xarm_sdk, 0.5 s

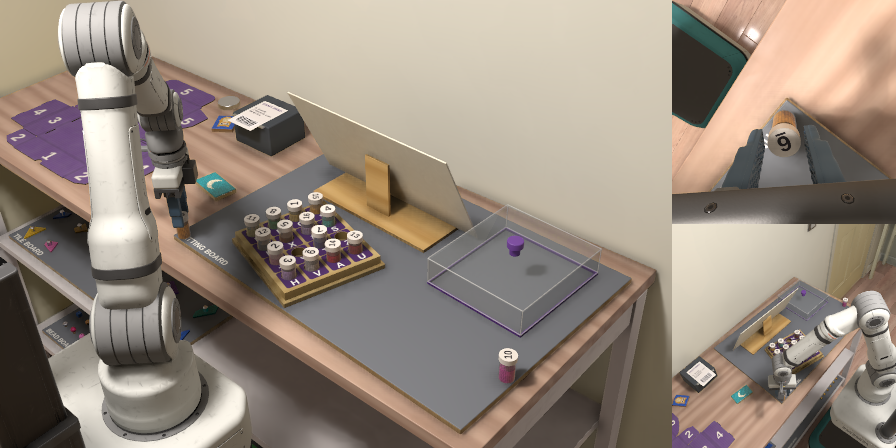R 357 297 63, 0 -1 -100, 76 65 0, 35. Base. Camera -397 -885 996, 57 58 -58, 68 -73 -5
arm.set_servo_cartesian([356.8, 297.4, 63.3, -179.8, 0.2, 130.8])
arm.set_gripper_position(273)
base.move(0.0, 0.0, 0.0)

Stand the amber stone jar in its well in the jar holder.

arm.set_servo_cartesian([356.9, 297.6, 63.1, -179.8, 0.0, 130.8])
arm.set_gripper_position(181)
base.move(-0.1, 0.0, 0.0)
